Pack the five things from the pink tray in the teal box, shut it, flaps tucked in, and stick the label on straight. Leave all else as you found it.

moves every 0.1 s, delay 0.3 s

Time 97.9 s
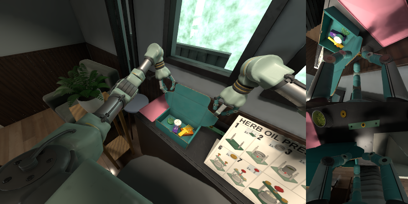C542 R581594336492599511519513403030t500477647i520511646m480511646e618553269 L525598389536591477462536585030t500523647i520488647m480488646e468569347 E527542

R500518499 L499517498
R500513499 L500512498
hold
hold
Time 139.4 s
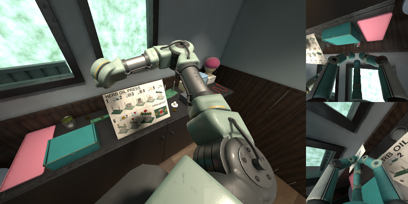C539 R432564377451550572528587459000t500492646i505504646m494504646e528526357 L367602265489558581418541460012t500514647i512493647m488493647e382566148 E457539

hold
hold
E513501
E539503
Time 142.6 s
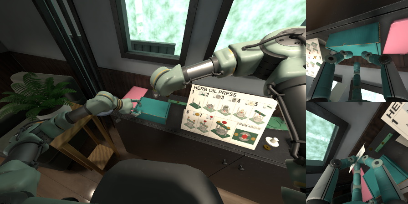C543 R524573373526546585487589456000t500493646i506504645m494504645e573520312 L479619364553571546415544529026t500521647i518490647m482489647e390590299 E506543

R465551497502500499500 L508471550499508510500
R466548501 L504469550500508509500
R469544507503500499500 L502468550500508509500
R474537510503500500500 L502471545500507509500
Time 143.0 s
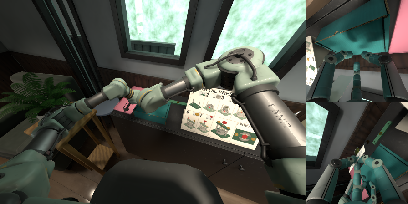C543 R511591372527545585487589457000t500493646i506504645m494504645e557532317 L487616378549578538414538533026t500521647i518490647m482489647e405585313 E506543

R483524508503500500500 L502479531500505506500
R492511504
hold
L500496499
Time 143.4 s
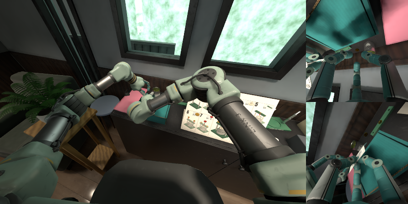C543 R500607374528542586488591460000t500493646i506504645m494504645e544546319 L488607395544584533414529541026t500521647i518490647m482489647e418573323 E506543

hold
hold
hold
hold
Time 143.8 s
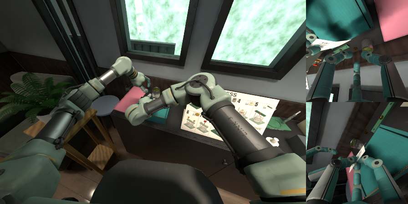C543 R498610375528541587487591461000t500493646i506504645m494504645e541549318 L488604399543585532414527543026t500521647i518490647m482489647e422570325 E506543

R503498498
hold
hold
hold
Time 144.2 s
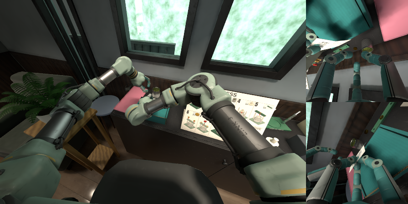C543 R498610375527541587487591461000t500493646i506504645m494504645e542549319 L488604399542585532414527543026t500521647i518490647m482489647e422570325 E506543

hold
R500510497502500499500e500519500 L508507495e504501501
R500521496505499498500e501536500 L516515492e510512500
R499529493506499498500e502548498 L523521489e514517500
R499529492505499498500e503548497 L525523488e516519500
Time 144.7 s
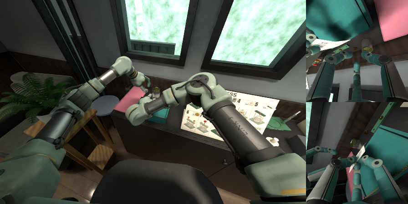C543 R498610375527541587487591461000t500493646i506504645m494504645e542549319 L488604399542585532414527543026t500521647i518490647m482489647e422570325 E506543

R499525490 L526523488e516517500
R498522489 L525522488500500501500e516516499
R498518489e498522496 L523523488
R498515490e499521496 L520523489
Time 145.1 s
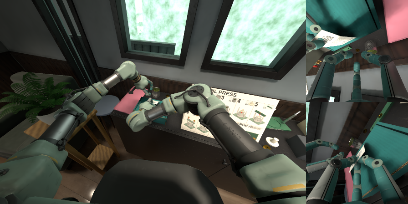C543 R498618374527536589490593466000t500493646i506504645m494504645e543561318 L494610397542585532414527543026t500521647i518490647m482489647e425574325 E506543

R499510493 L515524491
L511522493
L507519495
L503514497
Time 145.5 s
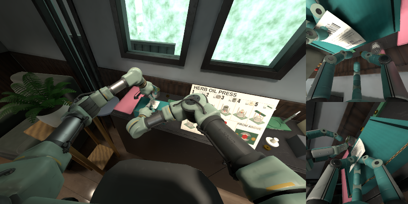C543 R497625371528535590491594467000t500493646i506504645m494504645e542570317 L501618394542585532414526543026t500521647i518490647m482489647e428579325 E506543

L501511498
L500509498
L501506498
hold
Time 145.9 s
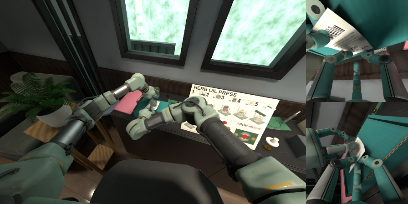C543 R497626370527535590490594467000t500493646i506504645m494504645e542572316 L504625392542585532414526543026t500521647i518490647m482489647e430583323 E506543

L501505498
Lt500503501i501500500
hold
hold
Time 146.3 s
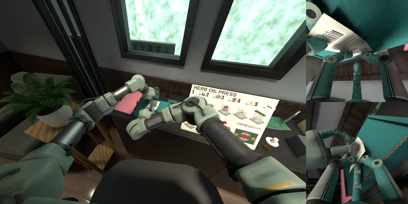C543 R497626371527534590490594467000t500493646i506504645m494504645e542572317 L504626393542585533414526543025t500519646i518489647m482489647e430584323 E506543

Rt500496499i499500500m501500500 Lt500504502
Ri499500500m501500500 Li502501500
Rt500496500i499500500m501500500 Lt500505503
Rt500496500i499500500
Rt500495499m501500499 Lt500506503
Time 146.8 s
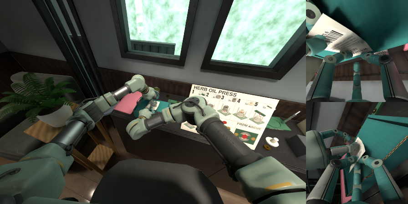C543 R497626371527535590490594467000t500492646i506504645m494504646e542572317 L504627393542585533414526543025t500519645i517489646m482489647e430585323 E506543

Rt500495499 Li502500501
Rt500495500i499500499 Lt500507503
Rt500493501 Li501500501
Rt500492501
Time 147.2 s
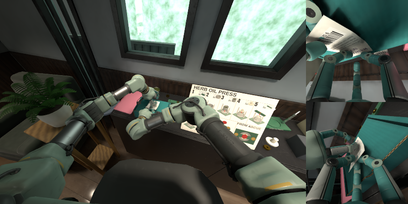C543 R497626371527535590490594467004t500486646i507504646m493505646e542572317 L504626393542585533414526543025t500519646i518490646m482489647e430584324 E506543

Rt500492501 Lt500508503
Li501499501
hold
Lt500508503
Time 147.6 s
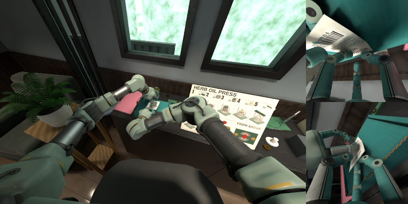C543 R497626371527535590490594467010t500478646i506504646m493505646e542572317 L504626393542585533414526543025t500519646i518490646m482489647e430584324 E506543

Lt500509503
R501499497 Li502499501
R500499495
R499499492 Lt500509503
R498498490
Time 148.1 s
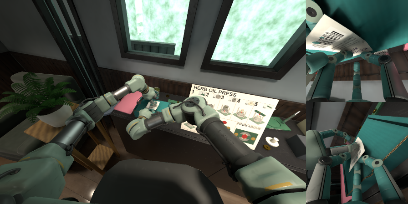C543 R497626371527535590490594467013t500473646i506504646m493505646e542572317 L504626393542585533414526543025t500520646i518490647m482489647e430584324 E506543

R497498488 Lt500510503i502498501
R497497486
R496497484 Li502499500
R495497483m502498499
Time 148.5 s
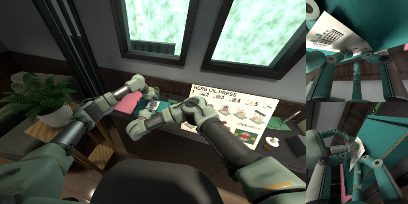C543 R497626369528534590490594467014t500473646i507506647m493505646e542572317 L504626392542585533414526543025t500520646i518490647m482489647e430584323 E506543

R495498485i497498498
R496498489 Lt500511504
hold
Ri498499499 Li499500500
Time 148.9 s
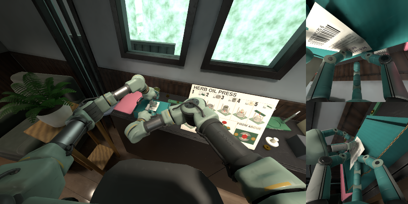C543 R496626366528534590490594467015t500473646i508506647m492506646e542574316 L504626392542585532414526543026t500520646i519489647m482489647e430584323 E506543

hold
Li499501500
Li498501500
hold
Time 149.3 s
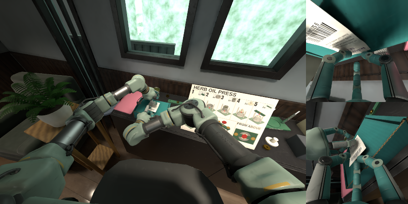C543 R495626364527534590490594467013t500473646i507504646m493504646e541574317 L504626393542585533414526543028t500521646i520489647m482489647e430584324 E506543

hold
hold
hold
hold
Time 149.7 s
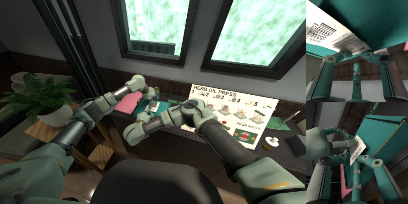C543 R495626364527535590490594467013t500473646i507504646m493504646e541574317 L504626393542585533414526543026t500521646i518489647m482489647e430584324 E506543

hold
hold
hold
Lt500509503
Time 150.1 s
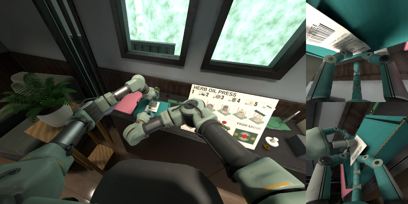C543 R495626364527535590490594467013t500473646i507504646m493504646e541574317 L504626393542585533414526543026t500521646i518489647m482489647e430584324 E506543

hold
hold
hold
hold
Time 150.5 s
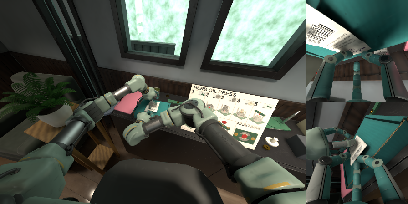C543 R495626364527535590490594467013t500473646i507504646m493504646e541574317 L504626393542585533414526543026t500521646i518489647m482489647e430584324 E506543

hold
hold
hold
hold
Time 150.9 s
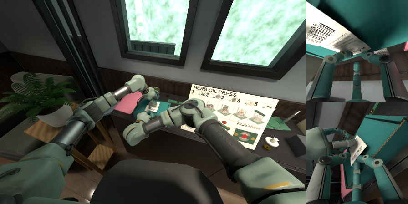C543 R495626364527535590490594467013t500473646i507504646m493504646e541574316 L504626393542585533414526543026t500521646i518489647m482489647e430584324 E506543

Lt500508504i501500500
hold
hold
Lt500509503
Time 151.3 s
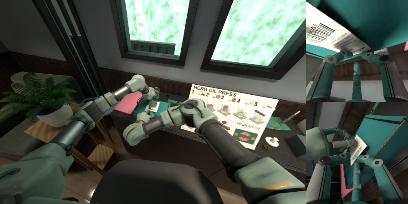C543 R495626364527535590490594467013t500473646i507504646m493504646e541574316 L504626393542585533414526543026t500521646i518489647m482489647e430584324 E506543

hold
hold
hold
hold
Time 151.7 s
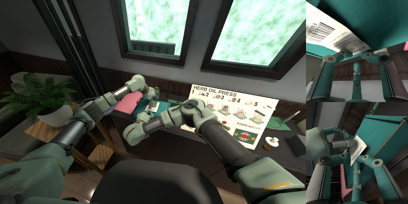C543 R495626364527535590490594467013t500473646i507504646m493504646e541574316 L504626393542585533414526543026t500520647i518489647m482489647e431584324 E506543

hold
hold
Lt500509502
hold
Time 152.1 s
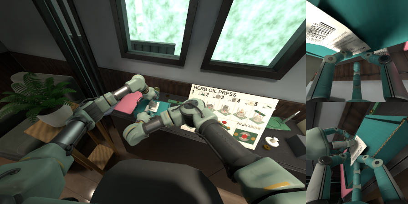C543 R495626364527535590490594467013t500473646i507504646m493504646e541574316 L504626393542585533414526543026t500520647i518490647m482489647e430584324 E506543

hold
hold
Li499500500
hold
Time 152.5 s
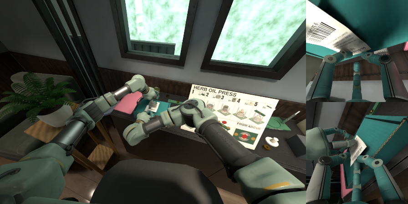C543 R495626364527535590490594467013t500473646i507504646m493504646e541574316 L504626393542585533414526543026t500520646i518490647m482489647e430584324 E506543

hold
Lt500508504
Li500500501
hold
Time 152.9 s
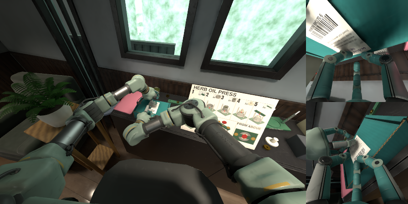C543 R495626364527535590490594467013t500473646i507504646m493504646e541574316 L504626393542585533414526543026t500521646i518490646m482489647e430585324 E506543

Li501500500
hold
hold
hold
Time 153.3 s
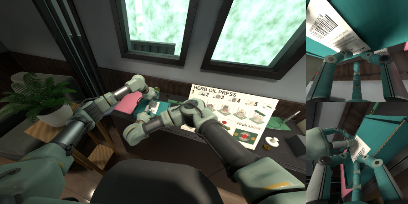C543 R495626364527534590490594467013t500473646i507504646m493504646e541574316 L504626393542585533414526543025t500520646i518490647m482489647e430584324 E506543

Lt500508503
hold
hold
hold
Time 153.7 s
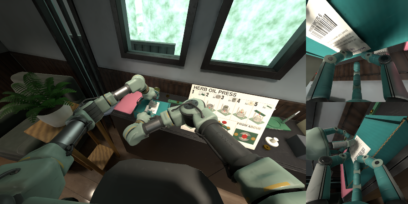C543 R495626364527535590490594467013t500473646i507504646m493504646e541574316 L504626393542585533414526543026t500520646i518490647m482489647e430584324 E506543

hold
hold
hold
hold
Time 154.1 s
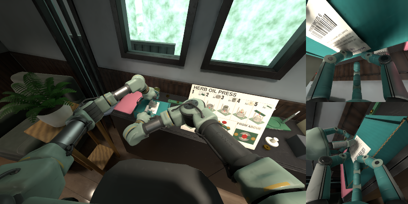C543 R495626364527535590490594467013t500473646i507504646m493504646e541574316 L504626393542585533414526543026t500520646i518490647m482489647e430584324 E506543

hold
Lt500508502
hold
hold
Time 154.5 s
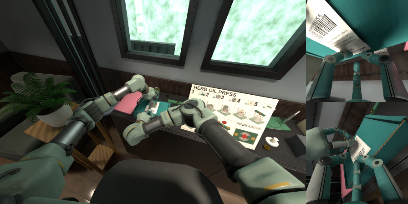C543 R495626364527535590490594467013t500473646i507504646m493504646e541574316 L504626393542585533414526543026t500520646i518490647m482489647e430584324 E506543

Lt500508503
hold
hold
hold
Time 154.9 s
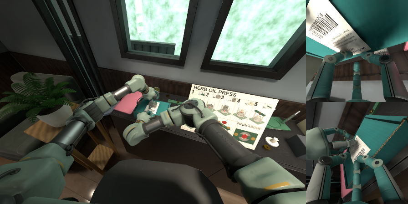C543 R495626364527535590490594467013t500473646i507504646m493504646e541574316 L504626393542585533414526543026t500520646i518490646m482489647e430585324 E506543

hold
hold
hold
hold
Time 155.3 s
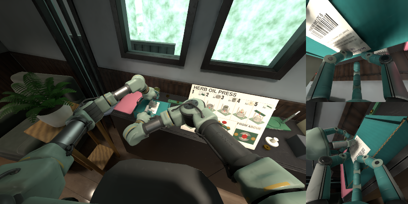C543 R495626364527535590490594467013t500473646i507504646m493504646e541574316 L504626393542585533414526543026t500520646i518490646m482489647e430585324 E506543

Lt500508504
hold
hold
hold
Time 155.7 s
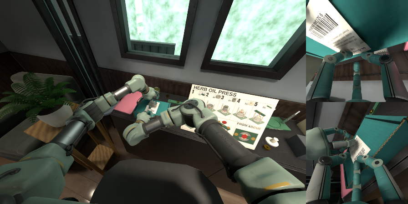C543 R495626364527535590490594467013t500473646i507504646m493504646e541574316 L504626393542585533414526543026t500520646i518490646m482489647e430585324 E506543

Lt500508503
hold
hold
Li500500501
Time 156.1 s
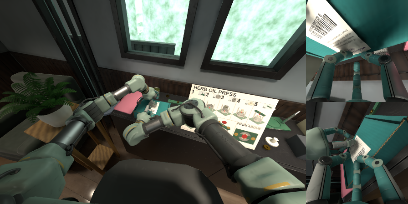C543 R495626364527535590490594467013t500473646i507504646m493504646e541574316 L504626393542585533414526543026t500520646i518490647m482489647e430584324 E506543

hold
hold
hold
Li500499500
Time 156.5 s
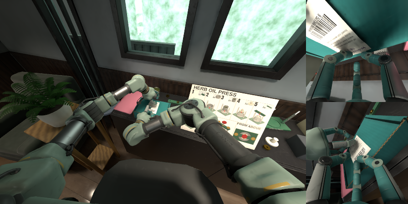C543 R495626364527535590490594467013t500473646i507504646m493504646e541574316 L504626393542585533414526543026t500520646i518490647m482489647e430584324 E506543

hold
hold
hold
Lt500508502
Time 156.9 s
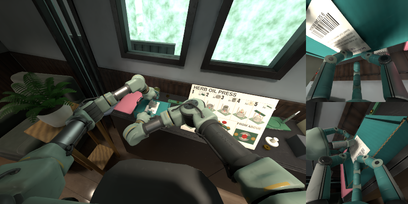C543 R495626364527535590490594467013t500473646i507504646m493504646e541574316 L504626393542585533414526543025t500520647i518490647m482489647e430584324 E506543

hold
Li501500499
Li501501500
Li501501500
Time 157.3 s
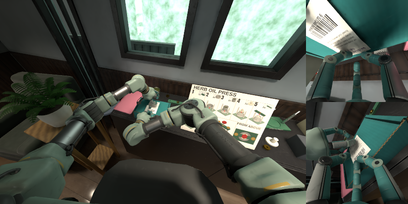C543 R495626364527535590490594467013t500473646i507504646m493504646e541574316 L504626393542585533414526543026t500520646i518489647m482489647e430584324 E506543

Lt500508503
hold
hold
hold
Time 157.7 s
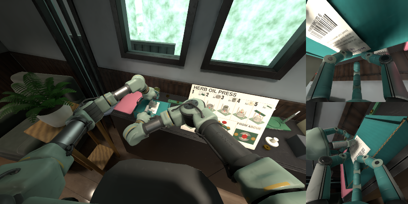C543 R495626364527535590490594467013t500473646i507504646m493504646e541574316 L504626393542585533414526543026t500520646i518489646m482489647e430585324 E506543

hold
hold
Lt500508504
R505497497499500501500t500502500i515508500m485508500 L499500497
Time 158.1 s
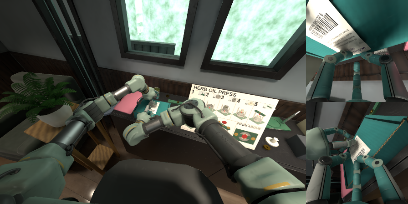C543 R495626364527535590490594467013t500473646i507504646m493504646e541574316 L504626393542585533414526543026t500520646i518490646m482489647e430585324 E506543

R515494492494500502500t500499500i517510500m483510500 L498489495
R525490487489500503500m485509501 L492484487
R532486485486500504500m492505501 L483489473
R535483484486500505500 L480501466t500497498i500499500
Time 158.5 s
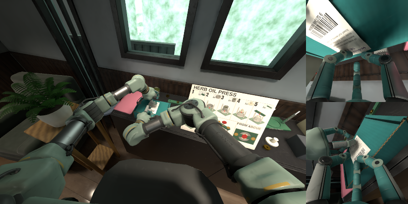C543 R495626363527535590490594467015t500474646i509505646m491505646e541574316 L504626393542585533414526543026t500521647i519490647m482489647e430584324 E506543

R537479486487501504500 L487514476t500494497
R539476490488501504500 L496517491t500494497
R540471496489501503500 L502511500
R541469499490501503500 L503501500t500499500
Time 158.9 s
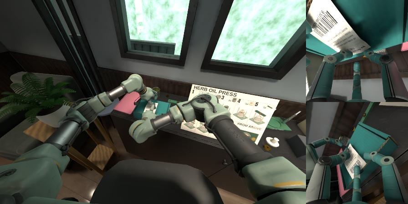C543 R503623359525548584487588454039t500472646i524514646m477514647e553569318 L500624386542585532414526543030t500527649i518490646m482489647e422584321 E506543

R541468501491501503500 L502489496t500502501
R541467502492501503500 L499483487t500498500i496503499m505503498
R540467502493501503500 L492488471t500496498i494504497m506504497
R535470501494500502500 L488500463t500500501i500501500m499500500
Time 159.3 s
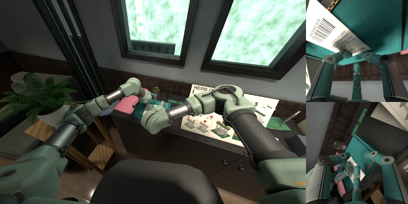C543 R516615357524559577483581443040t500472646i524514646m476514647e569559319 L498627384542585533414526543026t500521646i518488646m482489647e421586320 E506543

R522479499496500501500 L491514474t500502501i503499501
R511489499 L497517491
L501511501i503498502
L502500502i502499501
